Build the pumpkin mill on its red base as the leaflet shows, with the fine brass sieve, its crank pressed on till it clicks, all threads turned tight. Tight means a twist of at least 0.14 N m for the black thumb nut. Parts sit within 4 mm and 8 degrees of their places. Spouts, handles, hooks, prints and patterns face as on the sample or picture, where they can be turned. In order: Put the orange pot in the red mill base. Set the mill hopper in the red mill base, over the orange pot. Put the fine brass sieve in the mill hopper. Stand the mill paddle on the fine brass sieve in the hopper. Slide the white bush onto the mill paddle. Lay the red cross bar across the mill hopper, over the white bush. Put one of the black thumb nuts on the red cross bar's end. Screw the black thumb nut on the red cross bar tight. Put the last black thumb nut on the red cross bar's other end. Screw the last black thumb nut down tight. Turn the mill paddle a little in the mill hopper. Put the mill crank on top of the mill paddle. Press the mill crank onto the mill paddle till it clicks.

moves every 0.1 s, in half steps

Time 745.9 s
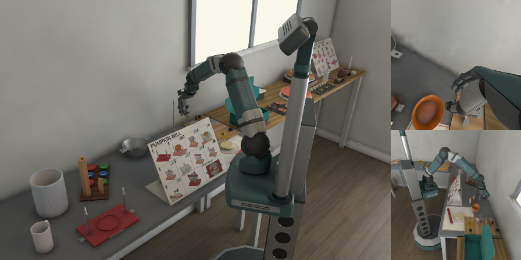C529 R493722690510598481454522586029t515524624i524569625m507569625e541622609

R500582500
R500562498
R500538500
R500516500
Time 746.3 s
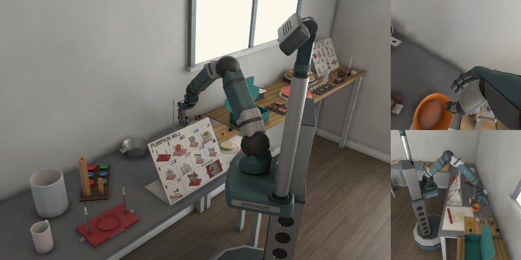C529 R493735690510598481454522586029t515524624i524569625m507569625e539626614

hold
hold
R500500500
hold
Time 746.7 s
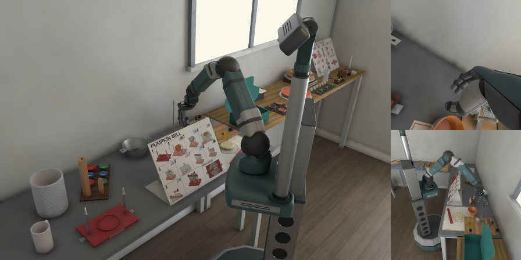C529 R493736690510598481454521586029t515524624i524569625m507569625e538627614

hold
R510498500500502500500
R525496504500504500500
R544494506500508500500
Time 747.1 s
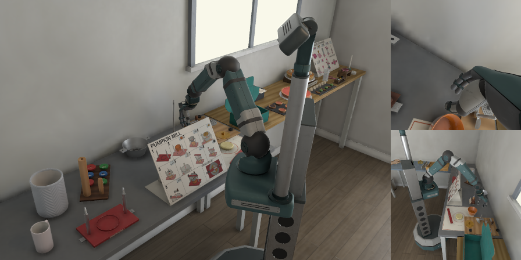C529 R496736690510598481455521587029t515524624i524569625m507569625e540626614

R556492508500510500500
R560494507500512500500
R558500508500512500500
R544506506500508500500
